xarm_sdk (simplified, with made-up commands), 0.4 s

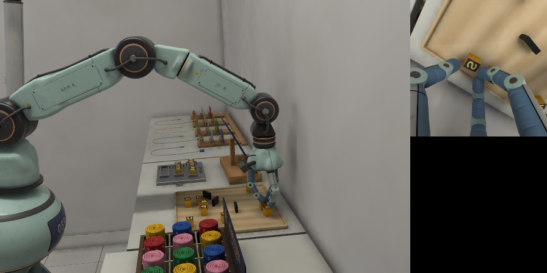R 632 -49 851, 0 0 -100, -17 99 0, 20, tips 0 -38 147, 8 4 147, -7 4 147. Base. Camera 403 -1138 1326, 6 96 -25, 99 -8 -6
arm.set_servo_cartesian([632.5, -48.9, 851.5, 179.8, 0.2, -170.1])
arm.set_gripper_position(122)
arm.move_thumb(0.0, -37.8, 146.8)
arm.move_index(7.7, 3.6, 146.7)
arm.move_middle(-7.3, 3.7, 146.8)
base.move(0.0, 0.0, 0.0)

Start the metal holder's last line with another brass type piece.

arm.set_servo_cartesian([629.8, -48.6, 843.6, 179.8, 0.2, -170.2])
arm.set_gripper_position(119)
arm.move_thumb(0.0, -37.8, 146.9)
arm.move_index(7.3, 3.6, 146.4)
arm.move_middle(-6.4, 3.3, 146.4)
base.move(-0.1, 0.2, 0.0)
